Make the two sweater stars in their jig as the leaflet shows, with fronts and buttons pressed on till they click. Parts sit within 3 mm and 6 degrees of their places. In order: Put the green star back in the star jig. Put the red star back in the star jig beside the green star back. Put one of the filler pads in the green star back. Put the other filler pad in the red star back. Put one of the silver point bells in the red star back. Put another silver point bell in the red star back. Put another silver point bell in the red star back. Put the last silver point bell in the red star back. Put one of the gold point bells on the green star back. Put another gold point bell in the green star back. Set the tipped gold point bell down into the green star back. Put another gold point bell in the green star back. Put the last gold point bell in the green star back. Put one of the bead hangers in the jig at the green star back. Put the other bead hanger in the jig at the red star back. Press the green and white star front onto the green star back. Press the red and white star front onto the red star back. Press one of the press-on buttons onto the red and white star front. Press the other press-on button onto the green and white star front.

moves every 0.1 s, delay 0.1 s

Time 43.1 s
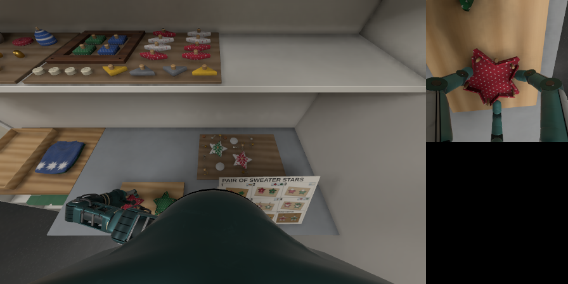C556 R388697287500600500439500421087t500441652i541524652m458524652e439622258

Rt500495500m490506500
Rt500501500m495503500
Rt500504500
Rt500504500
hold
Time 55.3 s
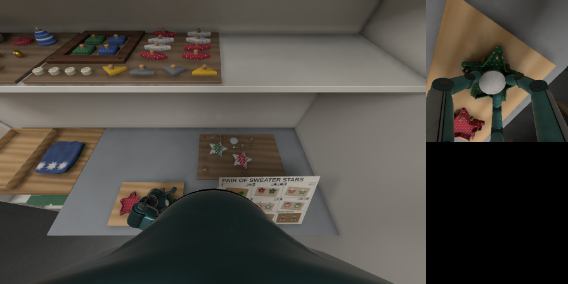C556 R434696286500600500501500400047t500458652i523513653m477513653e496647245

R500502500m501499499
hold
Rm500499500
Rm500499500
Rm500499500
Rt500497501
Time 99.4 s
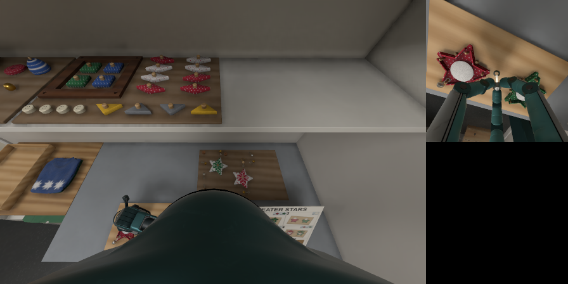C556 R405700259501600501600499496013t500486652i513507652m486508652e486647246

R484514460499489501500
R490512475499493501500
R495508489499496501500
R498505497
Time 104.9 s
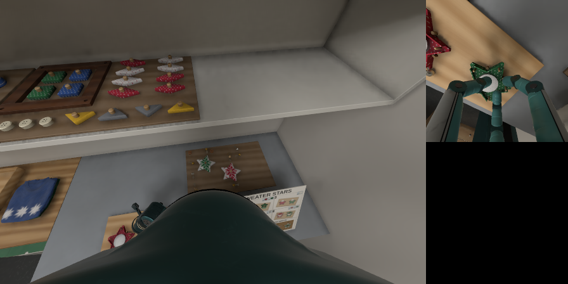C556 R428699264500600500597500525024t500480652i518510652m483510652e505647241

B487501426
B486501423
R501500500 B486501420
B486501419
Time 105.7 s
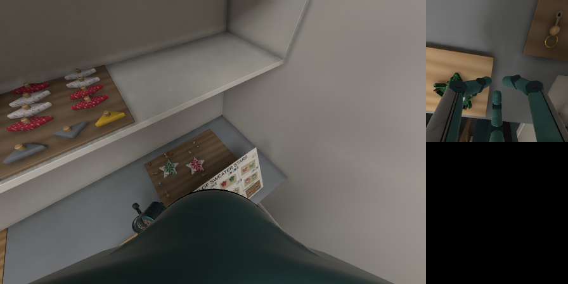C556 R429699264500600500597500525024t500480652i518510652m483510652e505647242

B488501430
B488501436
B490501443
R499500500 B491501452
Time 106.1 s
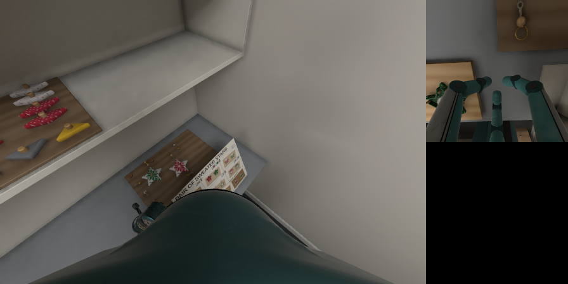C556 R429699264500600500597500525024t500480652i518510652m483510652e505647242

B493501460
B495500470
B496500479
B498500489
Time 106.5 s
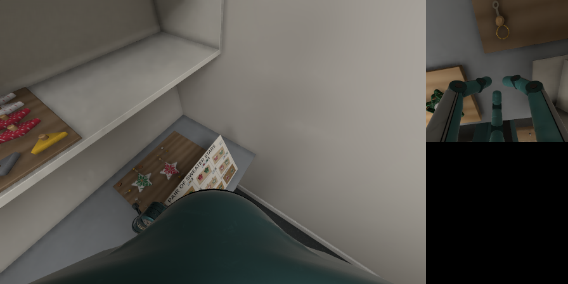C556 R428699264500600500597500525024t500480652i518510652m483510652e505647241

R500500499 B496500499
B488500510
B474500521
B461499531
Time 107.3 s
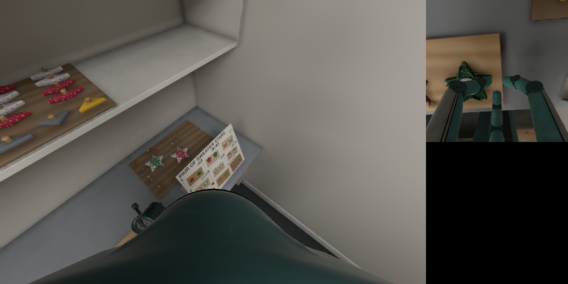C556 R429699264500600500597500525024t500480652i518510652m483510652e506647242

B440498547
B446498542
B454498535
B466499526
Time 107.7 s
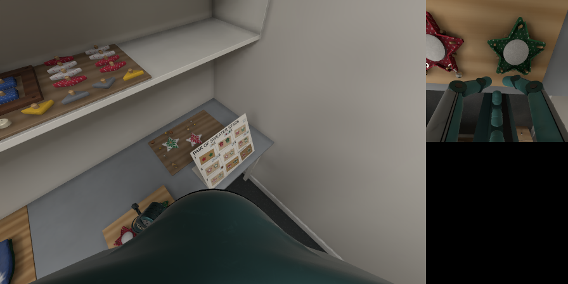C555 R428699264500600500597500525024t500480652i518510652m483510652e505647242

B480499515
R501500504 B493500507
B502500508
B509500518
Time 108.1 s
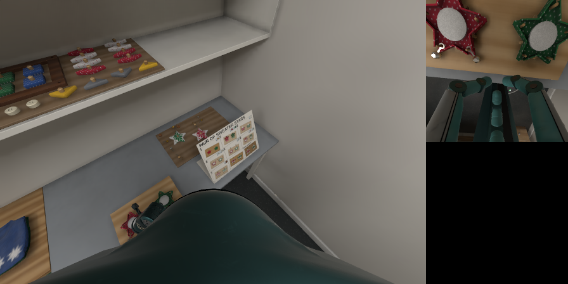C556 R428699264500600500597500525024t500480652i518510652m483510652e505647242

B514500533
B518500545
B521501556
R499500500 B524501565
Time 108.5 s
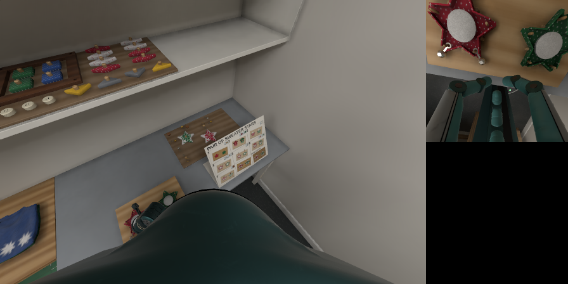C556 R428699264500600500597500525024t500480652i518510652m483510652e506647240

B527502571
B529502576
B529502577
B529502575
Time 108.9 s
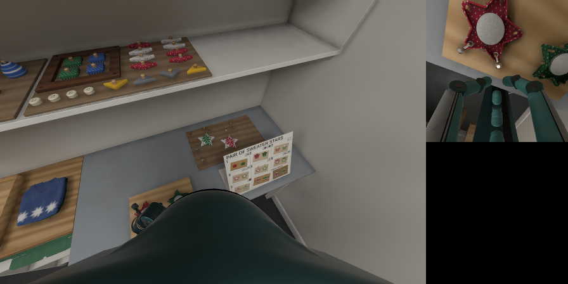C556 R428699264500600500597500525024t500480652i518510652m483510652e505647241

B528502573
R500500499 B526502568
B523501560
B520501550
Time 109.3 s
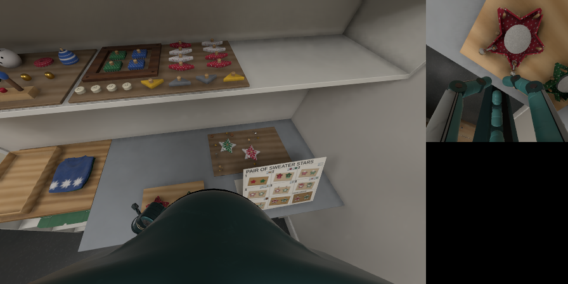C556 R428699264500600500597500525024t500480652i518510652m483510652e505647239

B516501541
B511500529
R500500500 B505500515
hold
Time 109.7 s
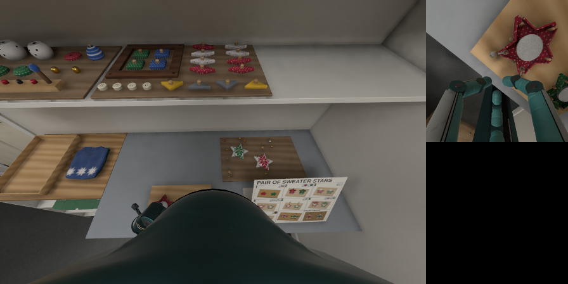C556 R428699264500600500597500525024t500480652i518510652m483510652e505647240

hold
hold
hold
hold
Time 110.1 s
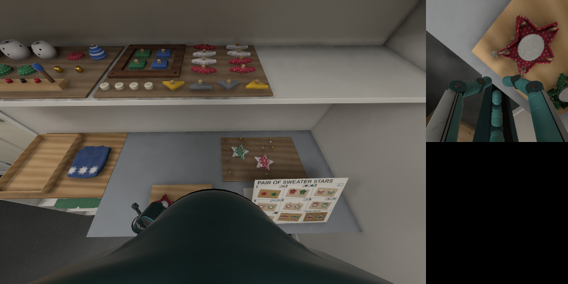C556 R428699264500600500597500525024t500480652i518510652m483510652e505647241

R507498508500503500500
R517496517500506500500
R530496531500512500500
R541497543500517500500
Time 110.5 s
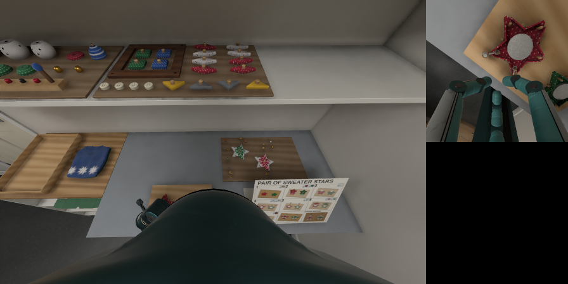C556 R435697271500600500599500515024t500480652i518510652m483510652e508647238

R547498549500522500500
R548499551501524499500
R548500552501526499500
R549500552501528499500
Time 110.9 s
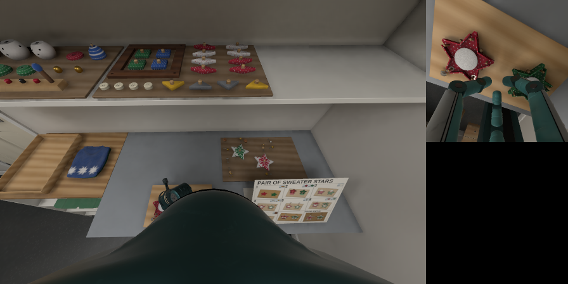C556 R455697292499600499598501481024t500480652i518510652m483510652e505646232

R549499552501529498500
R550499552501529498500
R550500553501530498500
R550501553500531499500
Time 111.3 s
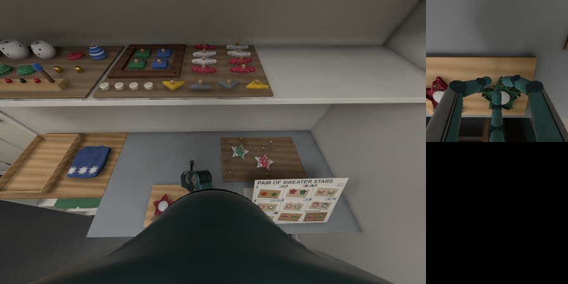C556 R477697314499600499581500441024t500480652i518510652m483510652e499647239

R550501553500530499500
R549502553501529499500
R549503553501529498500
R550504552501528498500
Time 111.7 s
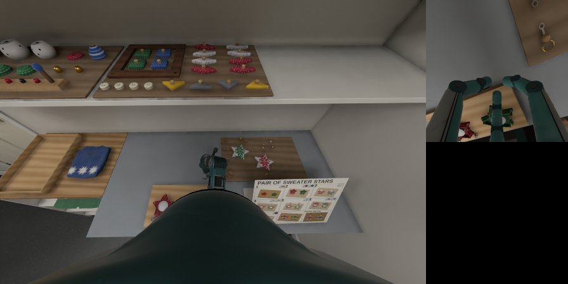C556 R498698336499600499549500413024t500480652i518510652m483510652e500647256

R549505552501526499500
R546508549501523499500
R539510542501519499500
R531512534501514499500
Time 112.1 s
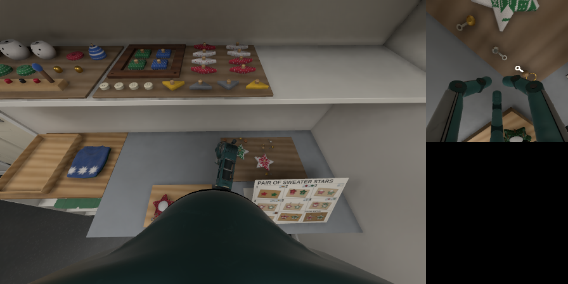C556 R519702357499600499514499401024t500480652i518510652m483510652e505642274

R520513523501510499500
R511512514501506499500
R505509506501503499500
R502504503
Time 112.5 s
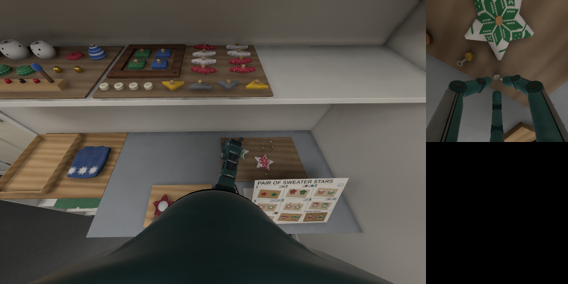C556 R524707363500600500506500400024t500480652i518510652m483510652e508638282

hold
hold
hold
R500507500500501500500
R500514500500502500500
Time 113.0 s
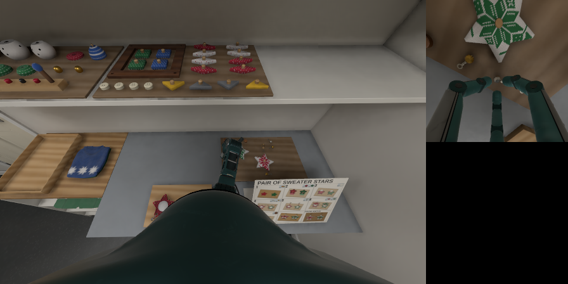C556 R524707363500600500506500400024t500480652i518510652m483510652e508638282

R500515500500502500500
R500511500500502500500
R500507500
R500504500
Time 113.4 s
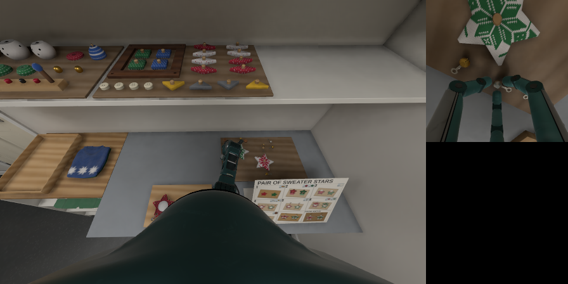C556 R524713363500600500503500400024t500480652i518510652m483510652e508637284

R500502500
hold
hold
Rt500504500i496498500m504498500
hold
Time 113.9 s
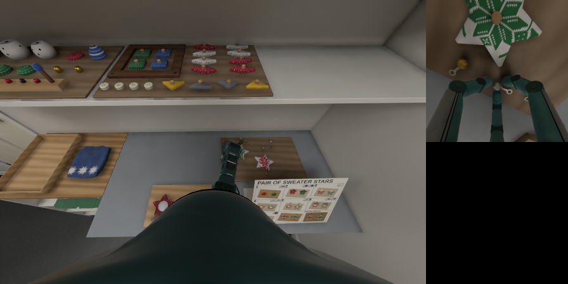C556 R524713363500600500503500400023t500481652i517510652m483510652e508637284

Rt500504500i496498500m504497500
Rt500504500i496498500m504497500
Rt500504500i496498500m504497500
Rt500501500i498499499m502499499
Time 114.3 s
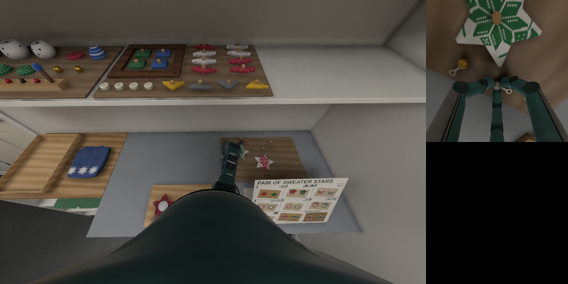C556 R524713363500600500503500400015t500485652i514508653m487508653e508637284

Rt500503498i494497496m506496496
Rt500507496i490494494m510494494
R500499500t500508496i489494494m511494494
R500495500
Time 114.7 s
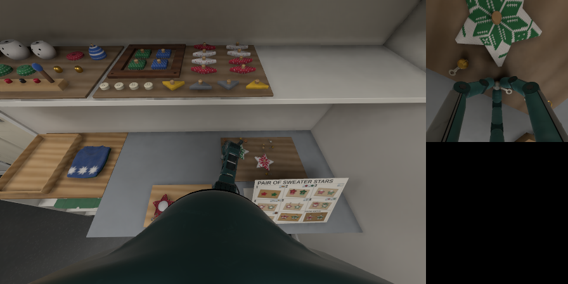C556 R524713363500600500503500400013t500485652i513507652m488507652e508637284

R500491500
R500487500
R500487500
R500489500
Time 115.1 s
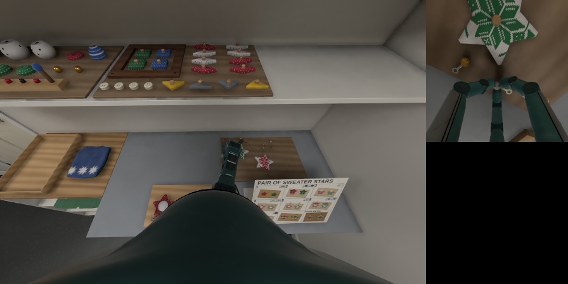C556 R524708363500600500503500400012t500485652i513507652m488507652e508638282

R500494500
hold
R500499500
hold
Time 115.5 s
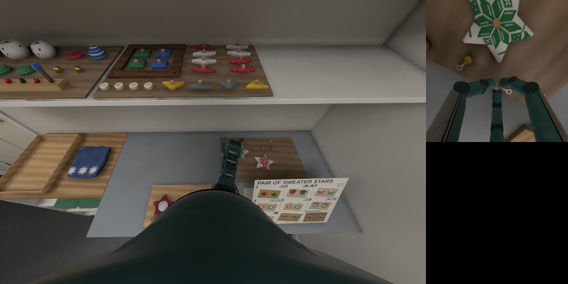C556 R524707363500600500503500400012t500485652i513507652m488507652e508638282

hold
R499497499t500506497i492495496m508495496
R496494497500498500500i493495496m507495496
R486488492500496500500t500505498i494496497m507496497
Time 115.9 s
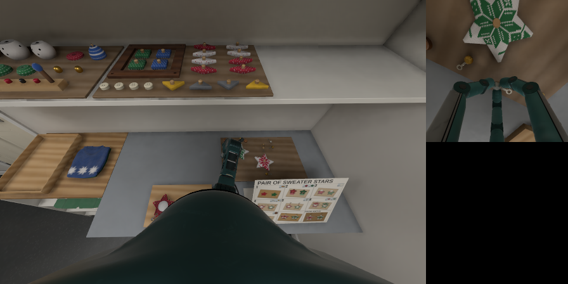C556 R523706362500600500503500400013t500485652i513507652m488507652e508639281

R474484484500493500500i494496497m506496497
R460485475500489500500t500504498i494496497m506496497
R450489468500486500500i495496497m506496497
R444492465499484500500m506496497
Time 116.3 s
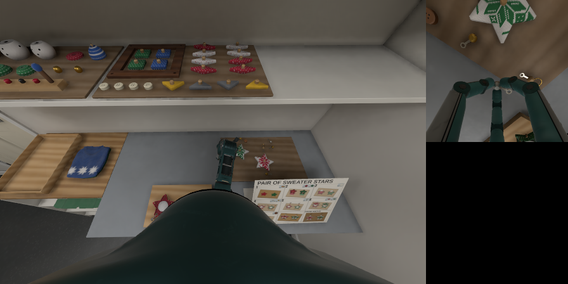C556 R510700355500600501516500401013t500485652i513508652m488507652e502644270

R442495464499483500500m505496497
R443497465499482501500
R442498464499481501500i495496498
R442499464499480501500i495496498
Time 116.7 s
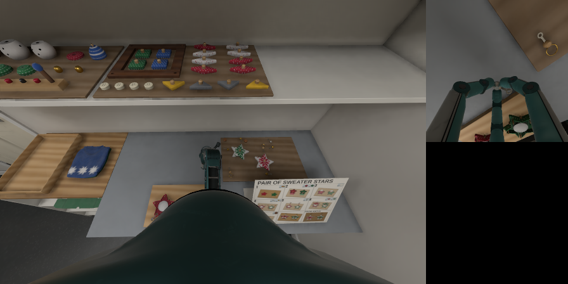C556 R486697340501600500541500409013t500485652i513508652m488507652e497647256

R442500464499480501500
R442500464500480501500
R442501464500479501500
R442502465499480501500
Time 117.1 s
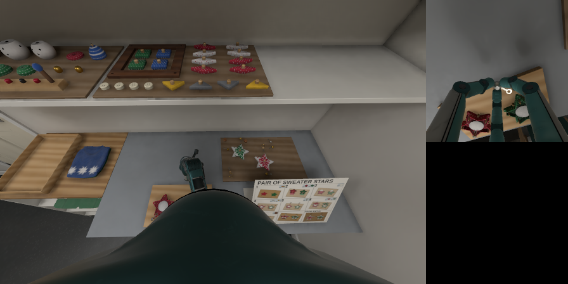C556 R461697324501600500566500425013t500485652i513508652m488507652e496647249

R442502465499480501500
R442502464499481501500
R442504464499482501500
R443506465499484501500
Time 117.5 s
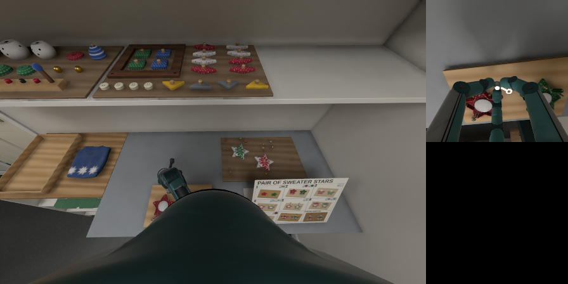C556 R437698309501600500585499447013t500485652i513508652m488507652e493647250

R445507467500485501500
R453511472500488501500
R463514478499491501500i495496497m505496497
R478513487499495502500
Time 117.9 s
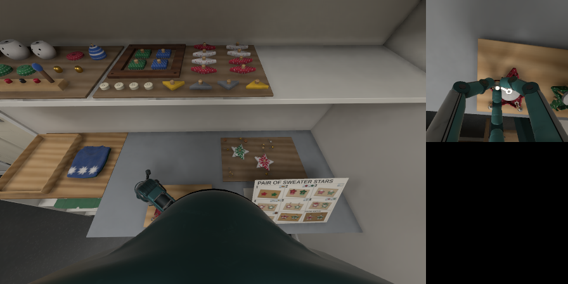C556 R414703295501600500594499466013t500485652i513508652m488507652e485646253

R491509495
R498505499i495496497m505496497
R500502500i495496497m505496497
R500501500i495496497m505496497
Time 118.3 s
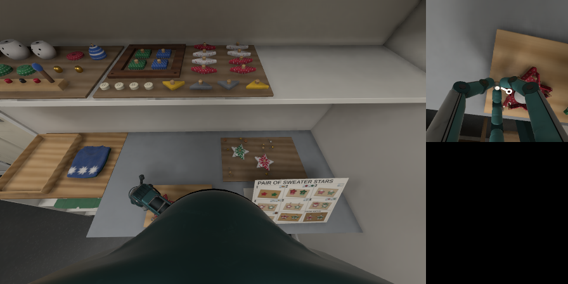C556 R411705294500600500594500467013t500485652i513508652m488507652e484646253

Ri495496497m505496497
Ri495496497m504496497
Ri496496497m504496497
Ri496496498m505496498
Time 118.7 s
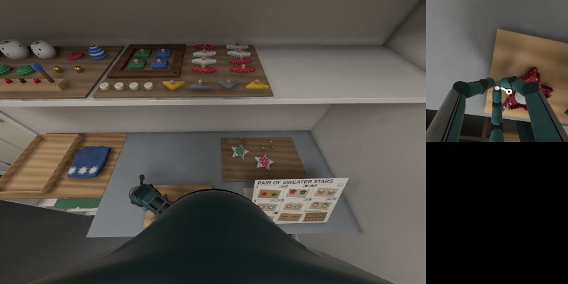C556 R412706294500600500594500467013t500485652i513508652m487507652e484646253

Ri496496498m505496498
Ri495496498m505496498
R500501500500499499500i495495497m505496497
R500503500i495495497m505496497
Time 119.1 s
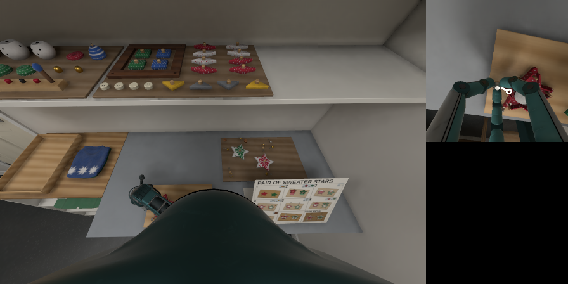C556 R412706294500600500595500468013t500485652i513508652m487507652e484646253

R500507500i495496497m505496497
R501509500i496496497m504496497
R501509500i496496497m504496497
R500508500i496496498m504496498
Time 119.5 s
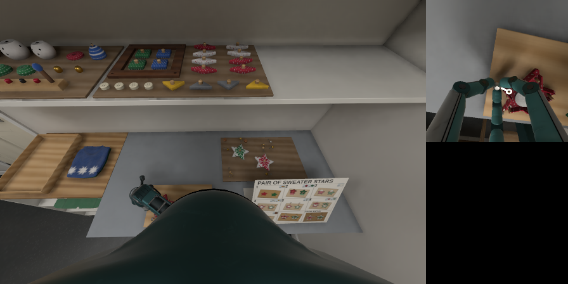C556 R412709294501600500595499468013t500485652i513508652m487507652e484646253

R500505500i496496498m504496498
R500503500i496496498m504496498
Ri495495498m505496498
Ri495495498m505496498
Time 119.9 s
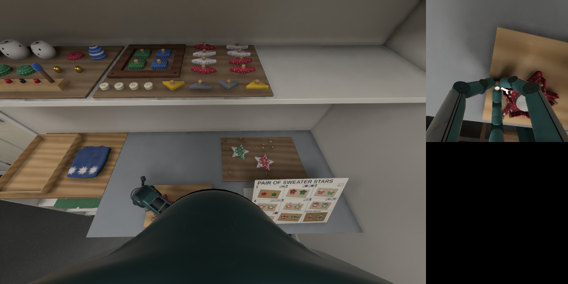C556 R412711294501600500595499468013t500485652i513508652m487507652e484646253

Ri495496498m504496498
R500500500i496495497m504496497
Rt500503499i497497498m503497498
Rt500501499i499499499m501499499
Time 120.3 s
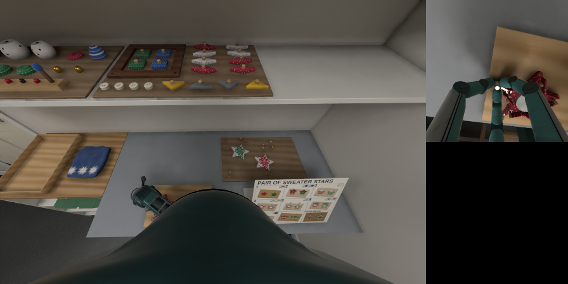C556 R412711294501600500595499468013t500485652i513508652m487507652e484646253

Rt500499500i501500500m499500500
Rt500499500i501501500m499501500
Rt500498500i502501500m498501500
Rt500497500i502501500m498501500
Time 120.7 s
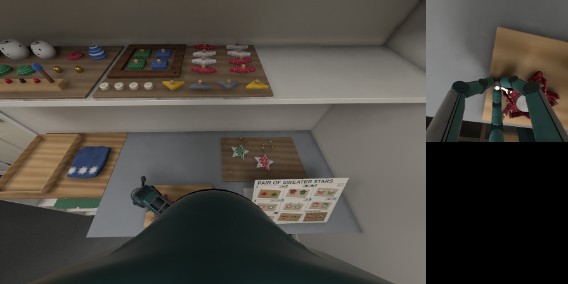C556 R412711294501600500595499468016t500483652i515508652m486508652e484646253

Rt500497500i503502500m497502500
Rm497502500
hold
Rt500499500
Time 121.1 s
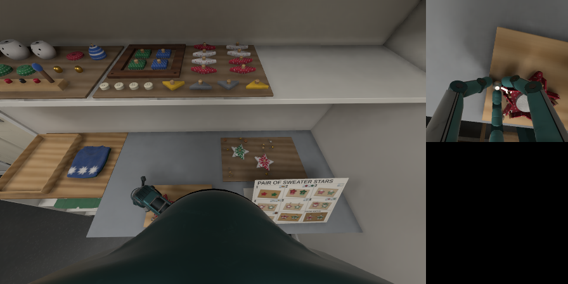C556 R412711294501600500595499468023t500480652i517510652m483510652e484646253

R500499500
R500496500
R500491500
R500483500500499500500
